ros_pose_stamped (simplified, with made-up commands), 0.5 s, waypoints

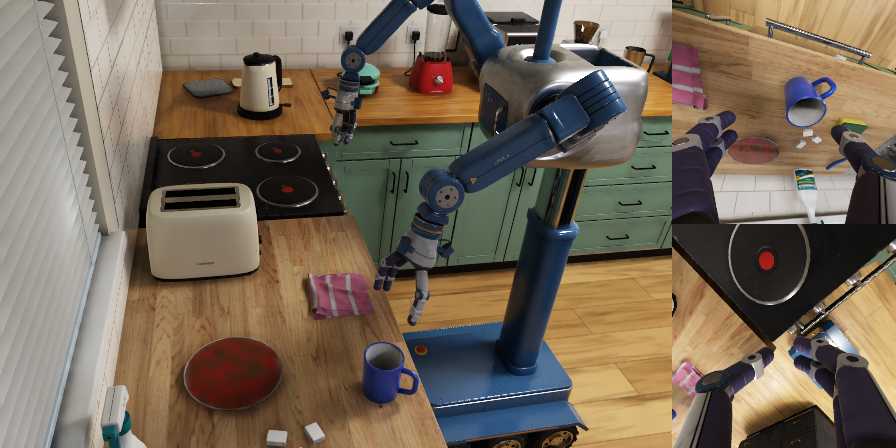R 559 -169 190, 13 13 -98, -63 -76 -18, 21, tips 0 -20 145, 12 18 147, -12 18 146. L 586 549 180, 30 17 -94, -21 97 11, 106, tips 0 62 146, 12 -61 147, -12 -61 147. Camera 908 1398 931, -18 -82 -54, -98 19 5
right_pose: {position: {x: 0.5587, y: -0.1690, z: 0.1900}, orientation: {x: -0.936, y: 0.340, z: -0.039, w: 0.083}}
right_gripper: {position: 0.0210}
right_thumb: {thumb_x: 0.0000, thumb_y: -0.0198, thumb_z: 0.1452}
right_index: {index_x: 0.0115, index_y: 0.0185, index_z: 0.1470}
right_middle: {middle_x: -0.0115, middle_y: 0.0182, middle_z: 0.1464}
left_pose: {position: {x: 0.5857, y: 0.5487, z: 0.1801}, orientation: {x: -0.094, y: 0.980, z: 0.069, w: 0.162}}
left_gripper: {position: 0.1056}
left_thumb: {thumb_x: 0.0000, thumb_y: 0.0620, thumb_z: 0.1458}
left_index: {index_x: 0.0115, index_y: -0.0607, index_z: 0.1467}
left_middle: {middle_x: -0.0115, middle_y: -0.0606, middle_z: 0.1466}

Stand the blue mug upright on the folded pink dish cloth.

right_pose: {position: {x: 0.5596, y: -0.1701, z: 0.1893}, orientation: {x: -0.936, y: 0.340, z: -0.039, w: 0.083}}
right_gripper: {position: 0.0213}
right_thumb: {thumb_x: 0.0000, thumb_y: -0.0196, thumb_z: 0.1452}
right_index: {index_x: 0.0115, index_y: 0.0181, index_z: 0.1469}
right_middle: {middle_x: -0.0115, middle_y: 0.0191, middle_z: 0.1463}
left_pose: {position: {x: 0.6002, y: 0.5962, z: 0.1609}, orientation: {x: 0.066, y: 0.990, z: 0.083, w: 0.098}}
left_gripper: {position: 0.1060}
left_thumb: {thumb_x: 0.0000, thumb_y: 0.0621, thumb_z: 0.1457}
left_index: {index_x: 0.0115, index_y: -0.0611, index_z: 0.1466}
left_middle: {middle_x: -0.0115, middle_y: -0.0609, middle_z: 0.1466}
